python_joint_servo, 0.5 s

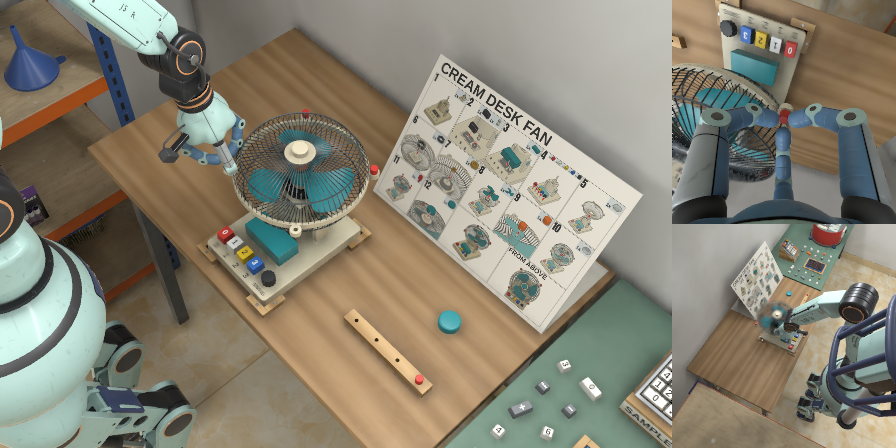R joints 5 7 136 -17 22 -64, 344 -59 190, 14 -13 -98, 27 96 -9, 13, tips 0 -15 133, 12 7 132, -13 6 133. Torso joints 278. Base. Camera -75 -794 1168, 39 43 -81, 74 -67 0
arm.servo_j([0.082, 0.113, 2.371, -0.293, 0.383, -1.121])
arm.gripper.move(0.013)
arm.move_thumb(0.000, -0.015, 0.133)
arm.move_index(0.012, 0.007, 0.132)
arm.move_middle(-0.013, 0.006, 0.133)
torso.move(0.278)
base.move(0.000, 0.000, 0.000)

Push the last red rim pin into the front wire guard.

arm.servo_j([0.173, -0.009, 2.293, -0.124, 0.579, -1.311])
arm.gripper.move(0.024)
arm.move_thumb(0.000, -0.020, 0.133)
arm.move_index(0.018, 0.010, 0.133)
arm.move_middle(-0.018, 0.010, 0.133)
